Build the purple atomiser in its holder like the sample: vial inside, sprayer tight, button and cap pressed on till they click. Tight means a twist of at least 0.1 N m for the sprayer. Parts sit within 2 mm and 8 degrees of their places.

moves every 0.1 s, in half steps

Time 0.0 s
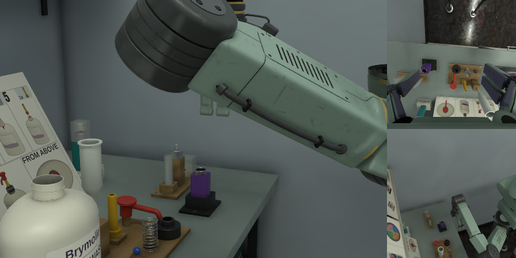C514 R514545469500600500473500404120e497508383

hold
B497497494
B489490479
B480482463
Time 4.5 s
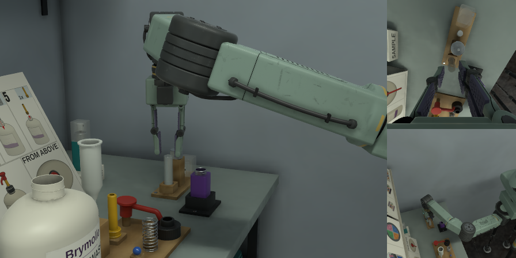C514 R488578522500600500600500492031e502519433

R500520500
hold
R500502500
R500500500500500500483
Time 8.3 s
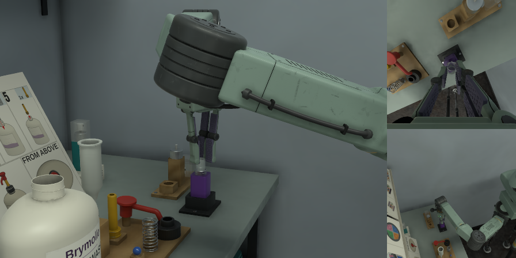C514 R505577503500600500575500566018e503519413

R500522500
R500514500
hold
R500502500500500500510
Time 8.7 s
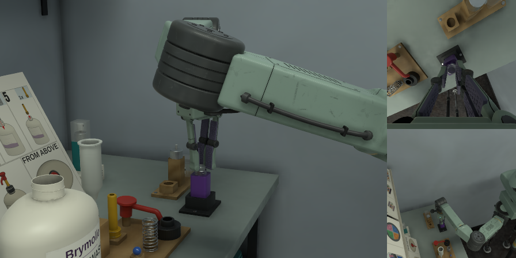C514 R505579503500600500575500566018e503520413

hold
hold
hold
hold
hold
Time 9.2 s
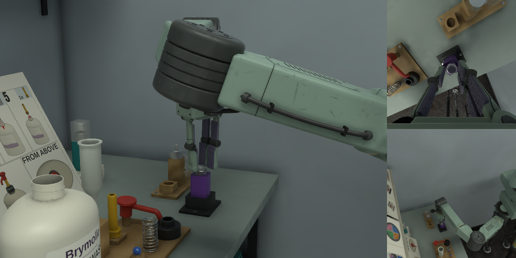C514 R505579503500600500575500566028e503520413

R501486502500498500500
R498472507500494500513
R488468527500476500500
R479474550500456500500
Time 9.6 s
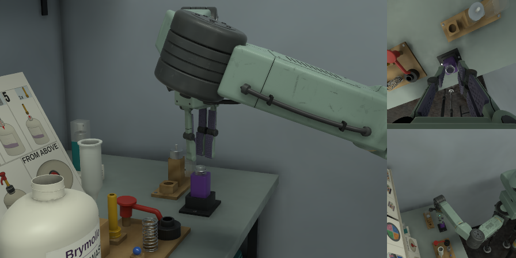C514 R503574507500600500566500575028e503518415

R469484573500444500500
R463494588500440500500
R459500594498438501500
R465502584498440501500
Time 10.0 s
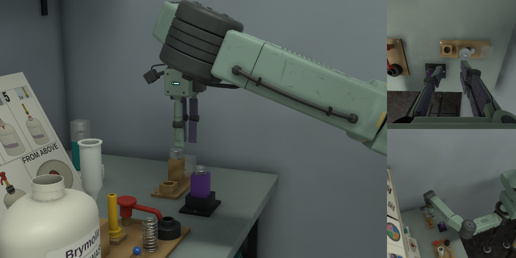C514 R495573526501600499528501596041e504515434

R474500564501448502500
R484500538501460502500
R491500517501478502500
hold
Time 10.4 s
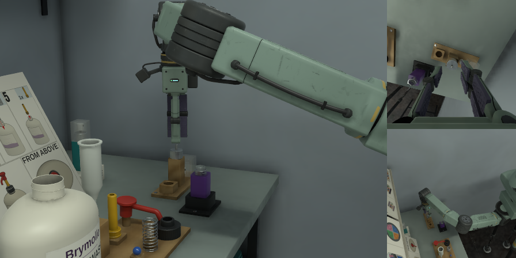C514 R492572533500600499504501600041e505515444

hold
hold
R500512500
R500524500
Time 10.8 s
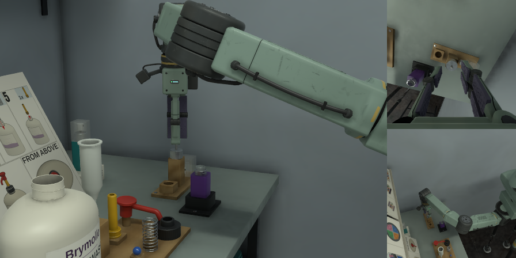C514 R492574533500600500504500600041e505515444

R500536500
R500538500
R500534500
R500522500
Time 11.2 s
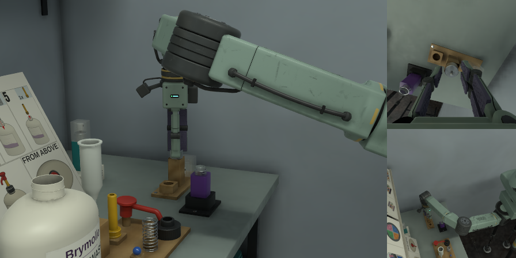C514 R492581533500600499504501600041e504518444

R500512500
hold
hold
R500500500500500500481
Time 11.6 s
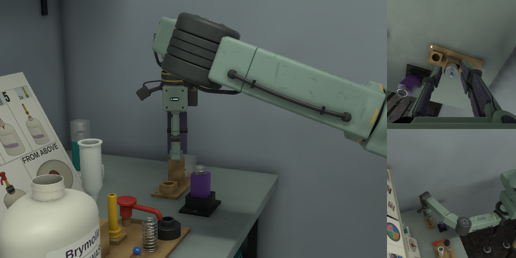C514 R492582533500600499504501600041e504519444

hold
hold
hold
hold
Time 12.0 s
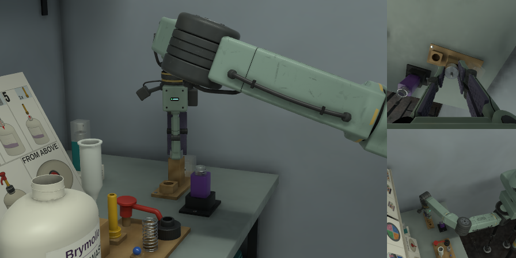C514 R492582533500600499504501600027e504519444

hold
hold
hold
R500480500
R500456500
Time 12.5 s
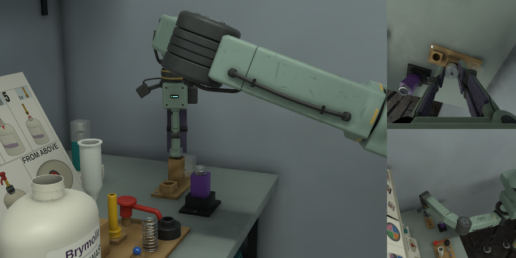C514 R492579533500600500504500600027e504518444

R500426500
R502410496500496500500e513470500
R509418483500480500500e504484486
R516442462500462500500e498488466
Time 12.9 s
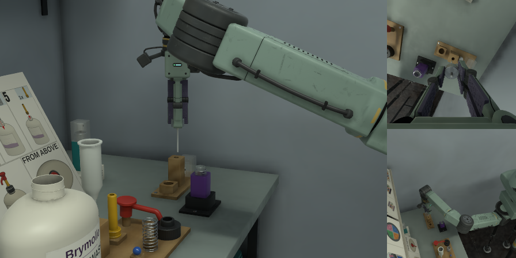C514 R493563531500600500494500600027e506513443

R526468433499442498500e491496433
R537488409499426498500e492494409
R543502400499418498500e492508399
R541504406499422498500e498508407
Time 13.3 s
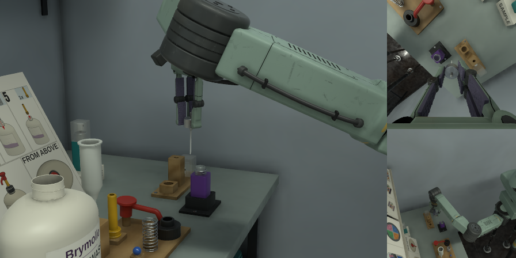C514 R501560512499600501444499583027e505512425

R531506430498434497500e506494431
R520504454498446497500e510486454
R511502478499470498500
hold
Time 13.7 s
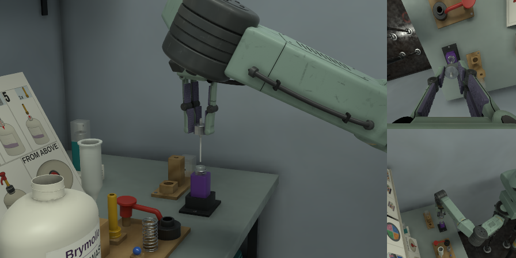C514 R505561503500600500421500561027e506511414

hold
hold
R497516500
R497534500
R497552500
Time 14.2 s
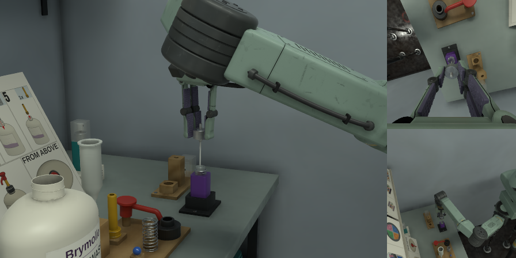C514 R505564503500600500421500561027e506512414

R500560500
R502558499
R502546499
R500532500
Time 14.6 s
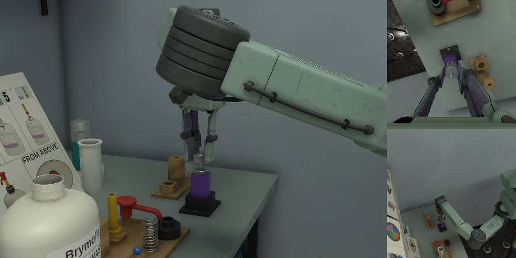C514 R505576503500600500421500561027e504517413

R500522500
R500518500
R500514500500502500500
R500510500500520500500
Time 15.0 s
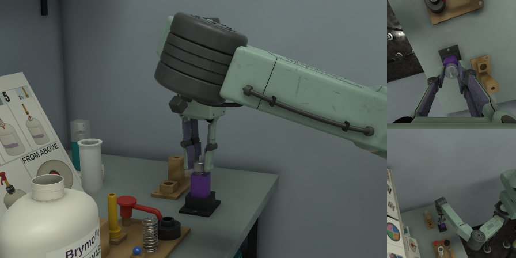C514 R505580503500600500421500561027e503518413

R500510500500546500500
R500506500500574500500e491530502
R500502500500594500500
R498502501500606500500
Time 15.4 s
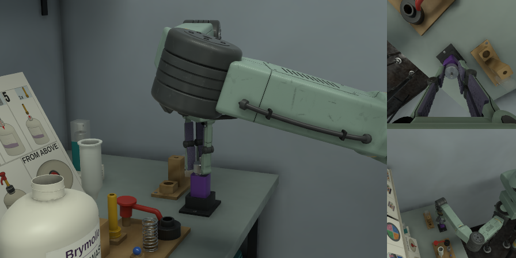C514 R505581503500600500460500592027e502523413

R497502500500608500500
R499502498500608500500
R500502500501608502500
R500502500501606502500e492532503
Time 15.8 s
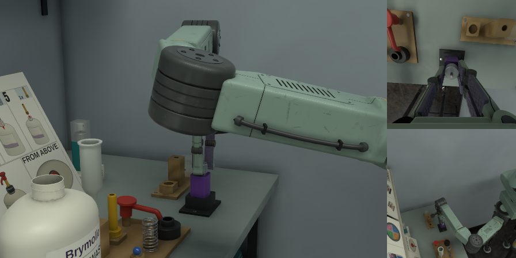C514 R505581503500600500537500593027e500529413

R498500501500608500500
R498500501500606500500
R500500500501608502500
R500500500501606502500
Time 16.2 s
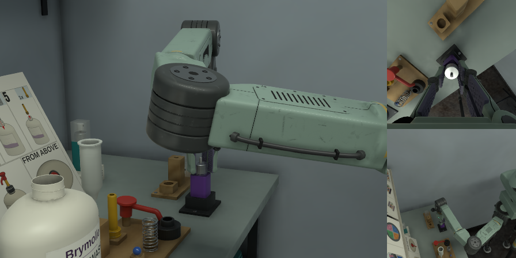C514 R505581503500600500593500538027e499534414

R500500500500606500500e502492499
R500500500500608500500
R500500500501606502500
R500500500500606500500e498508501
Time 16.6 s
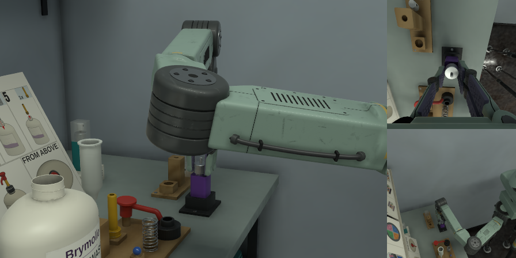C514 R505581503500600500592501461027e499535414

R500500500500606500500e503484498
R500500500500608500500
R500500500500606500500
R500500500500606500500
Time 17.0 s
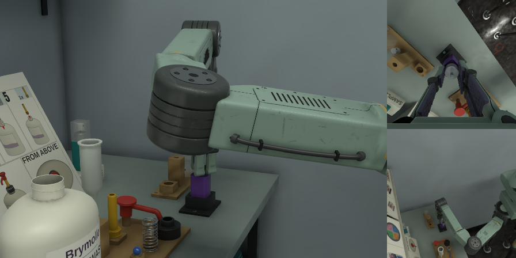C514 R505581503500600500536500407027e499535414

R500500500500606500500e502490499
R500500500500606500500
R500500500500606500500
R500500500500604500500e498510501
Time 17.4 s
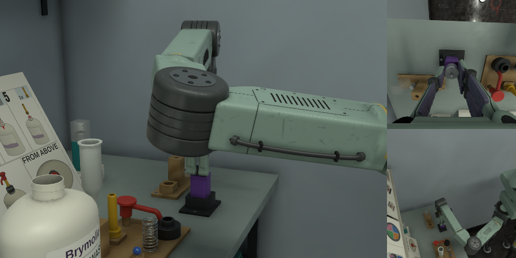C514 R505581503500600500459500409027e499535414

R500500500500604500500e503484498
R500498500500594500500
R500498500500578500510e500496500
R500500500500544500509
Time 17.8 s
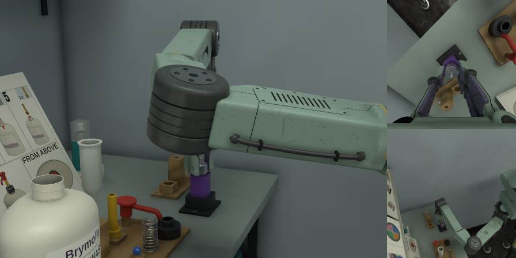C514 R505581503501600500411501455028e499534414

hold
R502500499500502500500
R500500500500494500500
R500500500500464500500
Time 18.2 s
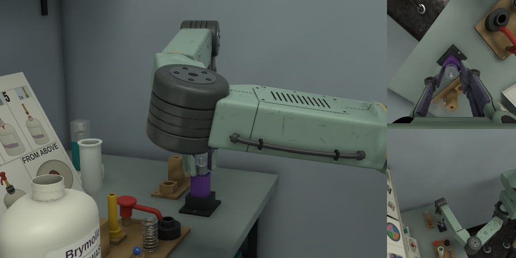C514 R505581503501600500408501460036e499534414

R500500500500428500500
R500500500500404500500
R500500500500392500500
R500500500500388500500
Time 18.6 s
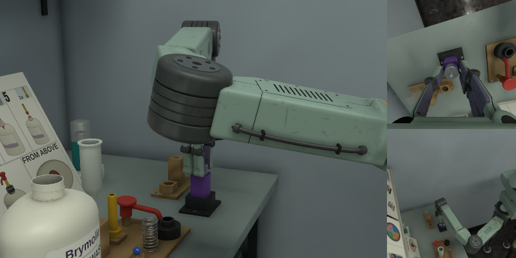C514 R505581503500600500451500413036e500530414

R499500498499388498500
R500498500500388500500
R500500500500390500500
R500500500500390500500
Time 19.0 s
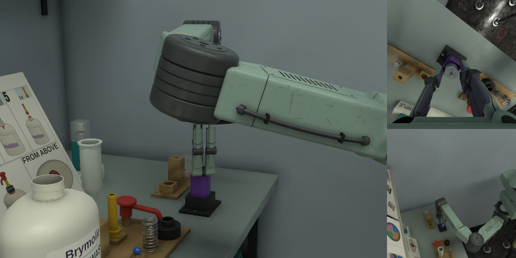C514 R505581503500600500531500405036e502524413

R500500500500386500500
R500500500502388499500
R500498500502390499500e503494498
R500500500499388498500
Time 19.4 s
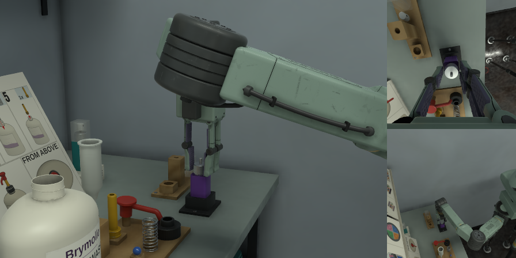C514 R505581503500600500592500460036e503519413

R500500500500390500500e498504501
R500500500500388500500e497508500
R500500500500390500500
R500500500500388500500e500502503
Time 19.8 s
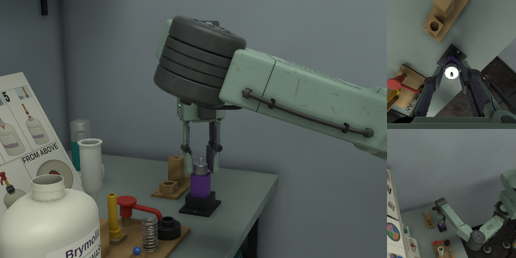C514 R505581503500600500592500539036e503518413

R500500500500386500500
R500502500502390499500e502496499
R500500500500390500500e497506500
R500498500499402498500
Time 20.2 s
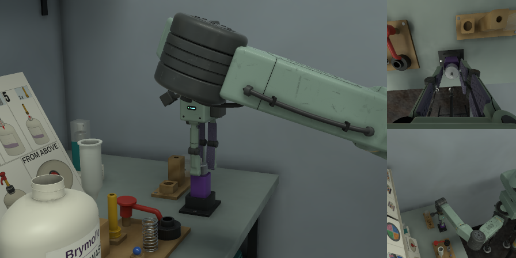C514 R505581503500600500533500594036e503519413

R500500500499420498500
R500500500500452500500
hold
hold
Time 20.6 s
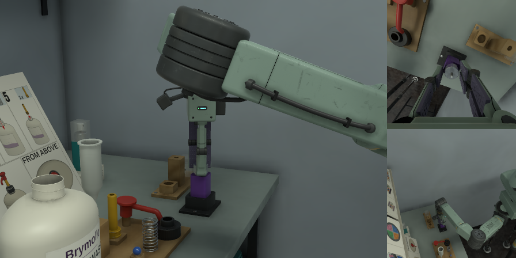C514 R505581503500600500495500600036e504516413

hold
R500500500500500500486
hold
hold
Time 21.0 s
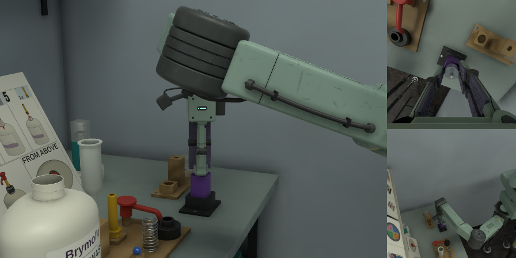C514 R505581503500600500495500600029e504516413

hold
hold
hold
R500500500500520500500
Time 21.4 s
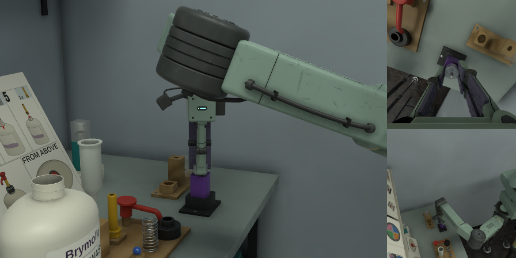C514 R505581503500600500497500600027e504516413

R500500500500556500500e492524499
R500500500500586500500
R500500500500602500500
R500500500501610502500
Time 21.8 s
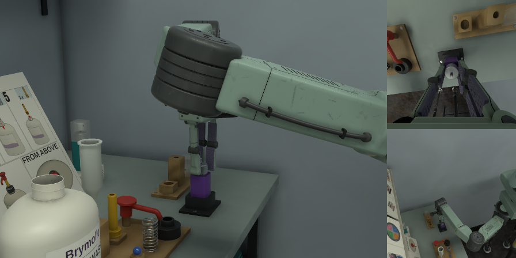C514 R505581503500600500558500581027e502522413

R500500500501610502500
R500500500500610500500
R500500500500612500500
R500500500500612500500
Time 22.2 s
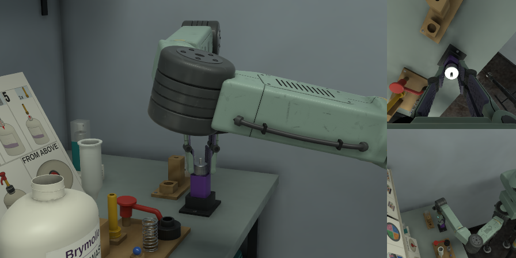C514 R505581503500600500599500512027e500528413

R500500500500610500500
R500502500500610500500
R500502500500612500500e494532505
R500500500501612502500
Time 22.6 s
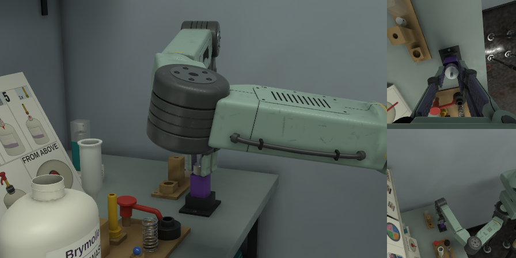C514 R505581503500600500576500435027e499534414

R500500500500612500500e498508501
R500500500500610500500e503484500
R500500500500610503500
R500500500501612502500
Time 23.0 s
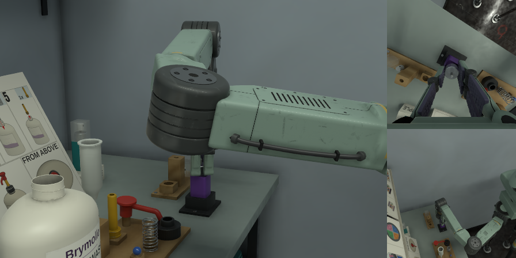C514 R505581503500600500503500400027e499534414

R500500500500612500500e498508501
R500500500500610500500e503484500
R500500500500610503500
R500500500501604502500
